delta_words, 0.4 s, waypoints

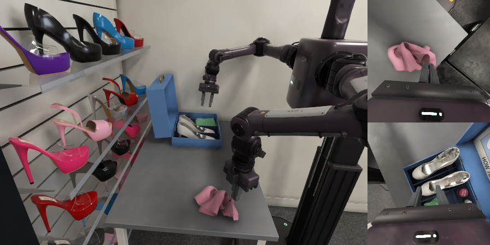R 142 418 1169, -14 93 -34, -92 0 38, 36. L 189 520 543, -2 100 3, 48 3 -88, 2. Base. Camera 629, 1 42 91, 100 -2 0

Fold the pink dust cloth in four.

R left 1 down 1 tipaway 0 L left 21 up 90 away 43 ccw 1 close 2 B500500500
